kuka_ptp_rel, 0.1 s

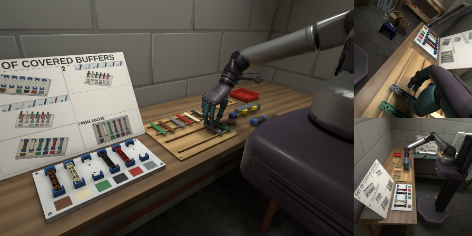R joints 65 82 64 88 -39 62 -97, 476 -100 44, 0 0 -100, -12 99 0, 21, tips 15 29 124, 24 65 126, 7 65 125, -10 40 66, -21 39 60. Torso joints 749. Base. Camera -33 405 398, 74 -50 -45, -53 -85 6

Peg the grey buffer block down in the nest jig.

PTP_REL {A1 -0.16, A2 0.55, A3 -0.47, A4 -0.10, A5 -0.31, A6 -0.52, A7 -0.20}
GRIP(21.7)
